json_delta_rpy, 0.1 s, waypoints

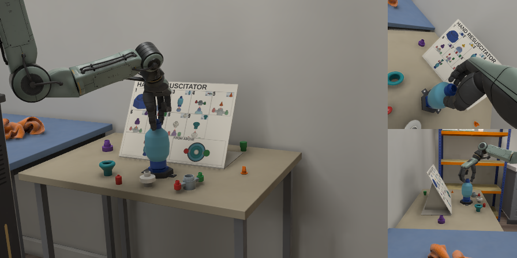R 487 -198 942, 1 -1 -100, 95 31 0, 44, tips 20 24 149, 31 88 150, 8 87 149, -13 49 79. Base. Camera -890 -992 1328, 87 42 -25, 42 -91 -4

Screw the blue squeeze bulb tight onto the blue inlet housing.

{"arm": {"position": {"x": 0.2, "y": -1.3, "z": -0.1}, "rotation": {"roll": 0.2, "pitch": 0.7, "yaw": 39.9}, "grip": 0.37, "thumb": {"thumb_x": 0.0, "thumb_y": 1.0, "thumb_z": 0.0}, "index": {"index_x": 0.0, "index_y": -0.1, "index_z": 0.0}, "middle": {"middle_x": 0.3, "middle_y": -0.4, "middle_z": 0.0}, "ring": {"ring_x": 0.0, "ring_y": 0.3, "ring_z": 0.3}}}
